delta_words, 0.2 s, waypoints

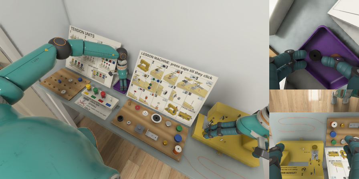R 339 411 142, 0 100 0, -90 0 44, 126, tips 0 -75 146, 12 74 147, -12 74 147. L -43 646 575, 4 98 -20, -17 21 96, 28, tips 0 23 130, 12 -22 131, -12 -22 131. Base. Camera 656, 4 75 66, 100 -6 0

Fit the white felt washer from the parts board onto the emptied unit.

R right 0 L left 4 up 28 near 6 tipaway 1 ccw 1 open 8t500504500i500496500m500496500
